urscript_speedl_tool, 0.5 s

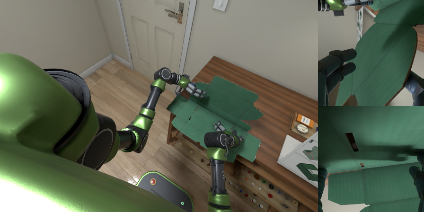R 388 731 312, 38 64 66, -84 -6 54, 126, tips 0 -76 145, 12 75 146, -12 66 149. L 236 598 475, 86 15 -49, 36 49 79, 44, tips 0 31 146, 12 -30 147, -12 -30 147. Base. Head 33 57. Camera 1550, 0 84 54, 100 0 0

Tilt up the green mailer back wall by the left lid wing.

speedl(in_tool([0.000, 0.000, 0.001, 0.00, 0.00, 0.00]), a=5) # right
rq_move(19) # right
set_thumb([0.000, -0.005, 0.000]) # right
set_index([0.000, 0.005, -0.002]) # right
set_middle([0.000, 0.005, -0.002]) # right
speedl(in_tool([-0.060, 0.184, -0.017, -0.04, -0.33, -0.93]), a=5) # left
rq_move(166) # left
set_thumb([0.000, 0.000, 0.000]) # left
set_index([0.000, 0.000, 0.000]) # left
set_middle([0.000, 0.000, 0.000]) # left
set_base([0.000, 0.000, 0.000])
set_head([0.00, 0.00])
